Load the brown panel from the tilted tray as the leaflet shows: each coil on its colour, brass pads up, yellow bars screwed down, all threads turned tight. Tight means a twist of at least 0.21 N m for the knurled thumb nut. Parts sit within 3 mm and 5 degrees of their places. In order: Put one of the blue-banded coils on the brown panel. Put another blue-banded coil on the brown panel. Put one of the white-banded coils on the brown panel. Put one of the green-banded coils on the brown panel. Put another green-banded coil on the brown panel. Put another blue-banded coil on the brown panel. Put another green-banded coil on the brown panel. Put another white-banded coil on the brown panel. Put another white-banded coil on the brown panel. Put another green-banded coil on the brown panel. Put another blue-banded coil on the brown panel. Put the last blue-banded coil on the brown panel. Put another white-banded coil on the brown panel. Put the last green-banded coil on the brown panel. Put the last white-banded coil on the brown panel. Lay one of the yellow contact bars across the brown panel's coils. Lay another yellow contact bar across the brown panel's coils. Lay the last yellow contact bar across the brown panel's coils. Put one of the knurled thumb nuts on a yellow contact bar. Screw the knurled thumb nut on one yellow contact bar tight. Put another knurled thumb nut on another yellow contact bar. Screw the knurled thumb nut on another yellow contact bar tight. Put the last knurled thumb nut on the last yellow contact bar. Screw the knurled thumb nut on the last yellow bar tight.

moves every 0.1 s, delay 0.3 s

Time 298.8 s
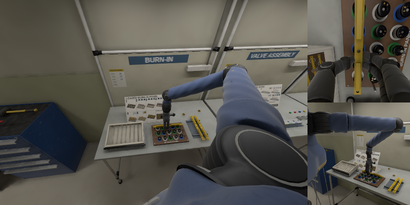C540 R527707411503600500508500400016t500479676i515517678m485518677e613562388

hold
Rt500509497i500493498m500494499
Rt500501500i500499500m500499500
Rt500498500i500501500m500501500
Rt500497500i500503500m500503500
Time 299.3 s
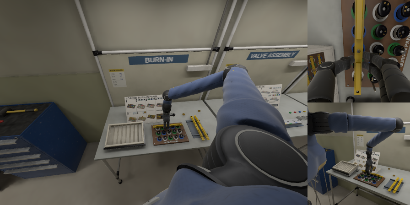C540 R527707411502600500508500400017t500479676i515518678m485518677e614562388

Rt500497499i500504499m500504500
Rm500504501
Rt500499500i500502500m500504502
Rm500503501
R499493498
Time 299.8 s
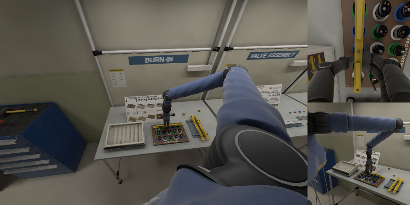C540 R527708411502600501508500400024t500475676i515521678m485522676e613562388

R500484498m500501500
R504478499500504500500i500503500m500499500
R511477500500510500500m500500501
R519481500500515500500i500502500
R528489501500517500500
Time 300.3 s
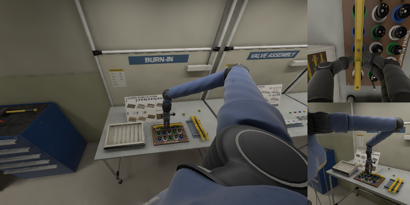C540 R527703411502600501506501400027t500474676i515523678m485524677e616561386

R533495502500518500500
R534497502500519500500
R534498502500519500500
R534498502500518500500
R534497502500518500500
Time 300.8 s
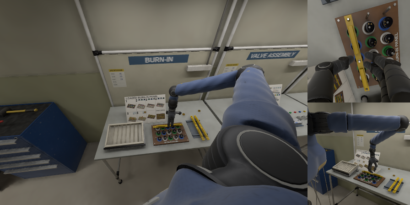C540 R542698412502600500475501403028t500474676i515525678m485524678e629560377

R534497501500518500500
R534497501501518500500
R534498502501518500500
R534498502500518500500
R534498502500518500500
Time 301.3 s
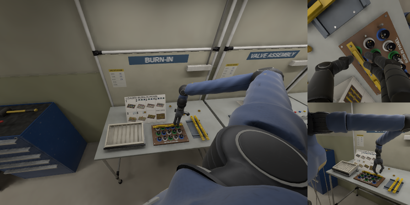C540 R560697414501600500444500417028t500474676i515525678m485524678e642559365

R534497502500518500500
R534497502500518500500
R534497501501518500500
R534497501501518500500
R535498501500519500500e513502482
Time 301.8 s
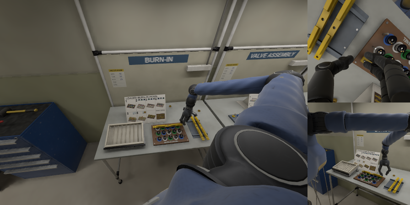C540 R579697416500600499419500441028t500474676i515525678m485524678e651558355

R535498502500519500500e512503482
R533499502500518500500e509503485
R532501502500517500500
R526504501501515500500
R517507499501511499500
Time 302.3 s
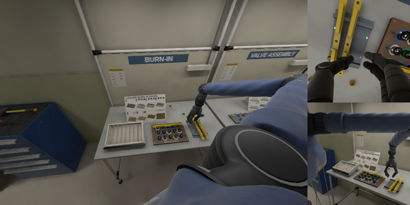C540 R597696418499600499404499472028t500474676i515525678m485524678e659558344

R507506499500506499500
R502505499
R500503499
R500501499501500500500
R500500498
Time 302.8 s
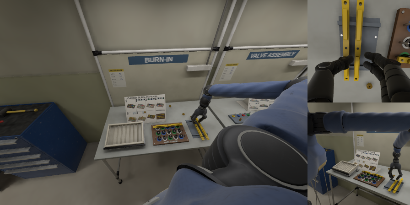C540 R605700419500600499401500489028t500474676i515525678m485524678e660558342

R500500498
hold
hold
hold
R499510501
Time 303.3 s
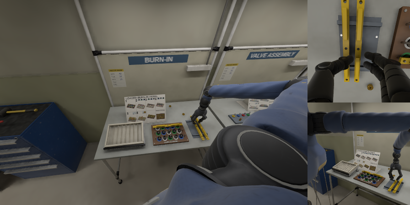C540 R605701419500600500401500489028t500474676i515525678m485524678e660558343

R499521503500499500500
R499521502
R499514500
R498508498
R496504498
R496504498
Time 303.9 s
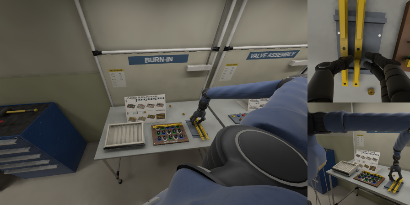C540 R605710420500600499401500488028t500474676i515525678m485524678e657559348

R498505498
R499503498
hold
Rt500499500
Rt500504500i500496500m500495500
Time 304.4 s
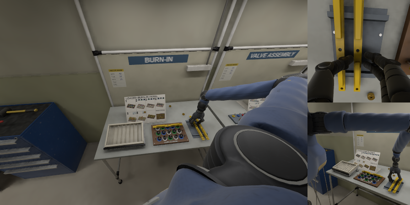C540 R604713420500600500401500488028t500474676i515525678m485524678e655559350

Rt500510500i500490500
R500499499t500503500i500495500m500494500
Rt500497500i500495500m500499500
Rt500504499i500497499m500496499
Rt500513496i500493497m500492497
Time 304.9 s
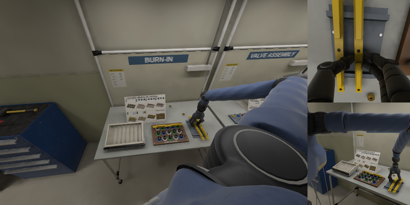C540 R604713420500600500401500488019t500479677i515520679m485521679e655559350

Rt500519493i500489495m500488495
Rt500519492i500488495m500487495
Ri500487495m500486495
hold
Rt500517493
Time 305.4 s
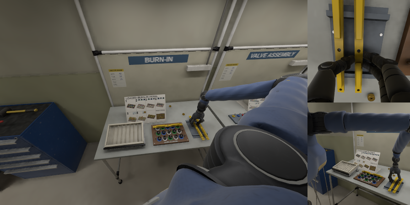C540 R604714420500600500401500488017t500480676i515518678m485520678e655559350

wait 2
R499488498500499500500
R498478498500498500500
R495473497500493500500
R489472495500487500500
R481477493500483500500
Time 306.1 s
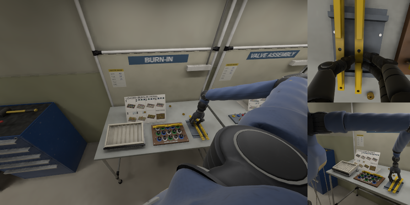C540 R604709420500600500401500487016t500480676i515518678m485520678e657558347

R472483491500482500500
R467490490499482499500
R466495489499481499500
R466496489500481500500
R466496488499482500500
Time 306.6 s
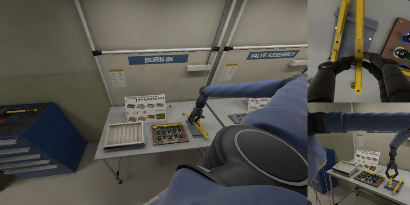C540 R592700417500600500409500459016t500480676i515518678m485520678e657558348

R467496488499482500500
R466496489500481500500
R465495488500481500500
R466495488499482500500
R466496488499482500500
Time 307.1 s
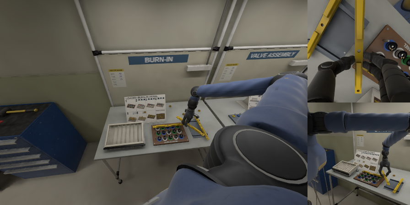C540 R575699411501600500429500429016t500480676i515518678m485520678e651558355

R467496489500482500500e484499519
R466496489500481500500e483497520
R466495489500481500500e480499520
R466496488500482500500e481500519
R466496488500482500500
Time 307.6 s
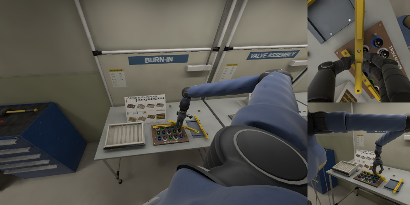C540 R557698405501600500458500409016t500480676i515518678m485520678e642559365

R466496488499481500500
R466497488499482500500
R466498489500482500500
R469501489500483500500
R479505492500487500500
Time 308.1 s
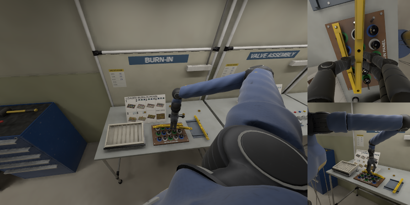C540 R539696399501600500491500400016t500480676i515518678m485520678e630559376

R488507495500491500500
R495505497500495501500e493499504
R499503498e497499501
R500501499
R500501498
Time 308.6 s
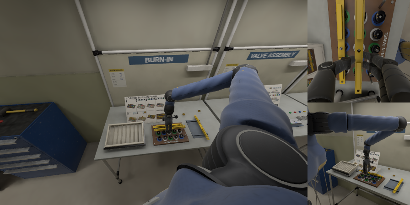C540 R529699396502600500513500401016t500480676i515518678m485520678e621560383

hold
R499499499
hold
hold
R500498498
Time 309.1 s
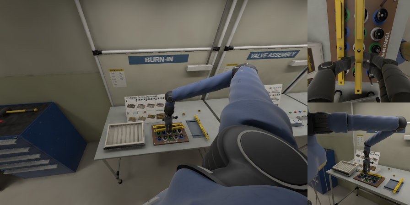C540 R529700396501600500513500401016t500480676i515518678m485520678e621560383

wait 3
R499500498501503499500
R498501498501505498500
R498502498500504499500
R499502499
R500501499
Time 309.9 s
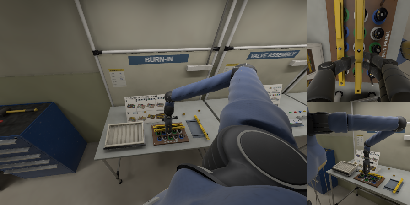C540 R528701396502600501509501400016t500480676i515518678m485520678e620560384

R500500498
hold
R499499499
hold
hold
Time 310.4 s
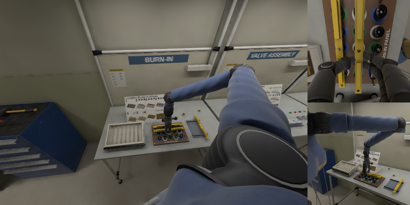C540 R528703396502600500508500400016t500480676i515518678m485520678e619561384

R500498498
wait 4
R500499499
R500501498
R500502498
R500503499
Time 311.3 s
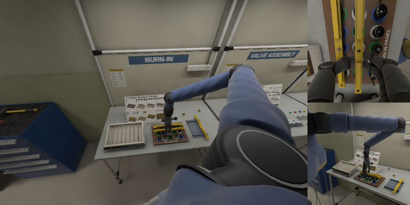C540 R528703396502600500508500400016t500480676i515518678m485520678e619561384

R499503499
R499502499
R500501499
R500500498
R500500498
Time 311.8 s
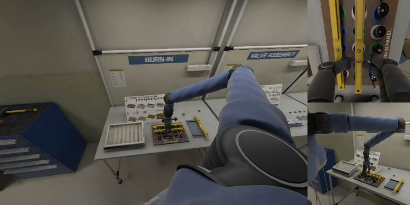C540 R528705396502600500508500400016t500480676i515518678m485520678e618562385

hold
R499500499
R499501499
R500501499
R500501499
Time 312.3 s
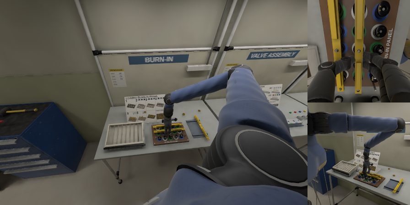C540 R528706396502600500508500400016t500480676i515518678m485520678e618562385

hold
hold
Rt500513495i500490496m500490497
Rt500504499i500497499m500497499
Rt500499500i500501500m500501500
Rt500498500i500502500m500502500
